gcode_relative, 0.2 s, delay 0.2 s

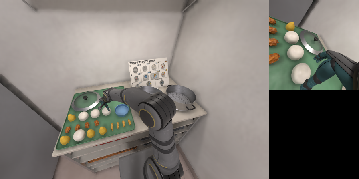R 495 230 84, 0 0 -100, 87 50 0, 78, tips 12 -6 104, 18 85 105, 3 84 105. Base. Camera 21 136 618, 73 -21 -65, -27 -96 0

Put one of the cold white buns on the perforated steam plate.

G91 G1 X0.4 Y-0.4 Z-17.7
